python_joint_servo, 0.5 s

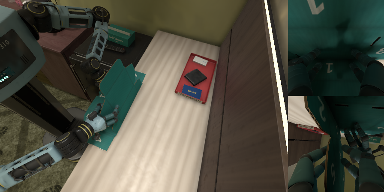R joints 39 33 -54 99 98 -36 -151, 499 57 969, 22 93 -28, -97 17 -20, 19, tips 19 -15 129, 19 20 131, -19 20 131, -19 -20 131. L joints 65 57 -89 129 -150 75 171, 471 167 888, 61 -1 -79, 1 100 0, 67, tips 18 41 131, 19 -43 131, -19 -42 131, -19 41 131. Torso joints 694. Base. Camera 711 -170 1534, -17 51 -84, 93 37 4
right.servo_j([0.687, 0.576, -0.935, 1.734, 1.703, -0.631, -2.641])
right.gripper.move(0.019)
right.move_thumb(0.019, -0.015, 0.129)
right.move_index(0.019, 0.020, 0.131)
right.move_middle(-0.019, 0.020, 0.131)
right.move_ring(-0.019, -0.020, 0.131)
left.servo_j([1.127, 0.991, -1.545, 2.254, -2.625, 1.301, 2.977])
left.gripper.move(0.067)
left.move_thumb(0.018, 0.041, 0.131)
left.move_index(0.019, -0.043, 0.131)
left.move_middle(-0.019, -0.042, 0.131)
left.move_ring(-0.019, 0.041, 0.131)
torso.move(0.694)
base.move(0.000, 0.000, 0.000)

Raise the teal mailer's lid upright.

right.servo_j([0.783, 0.492, -0.926, 1.514, 1.839, -0.702, -2.394])
right.gripper.move(0.021)
right.move_thumb(0.019, -0.017, 0.131)
left.servo_j([1.170, 0.930, -1.503, 2.131, -2.368, 1.335, 2.857])
left.gripper.move(0.065)
left.move_thumb(0.020, 0.040, 0.132)
left.move_index(0.019, -0.041, 0.131)
